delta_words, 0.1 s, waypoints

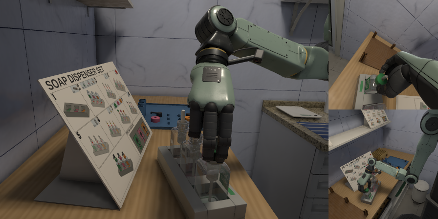R 105 198 416, 1 100 0, -21 0 -98, 32, tips 18 30 148, 31 81 149, 8 80 149, -13 48 74. Base. Camera 341, 1 28 96, 100 -4 0

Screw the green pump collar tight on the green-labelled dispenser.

R right 1 down 1 near 1 cw 9 close 15t502511498i499495499m500497499r500500498 B500500501
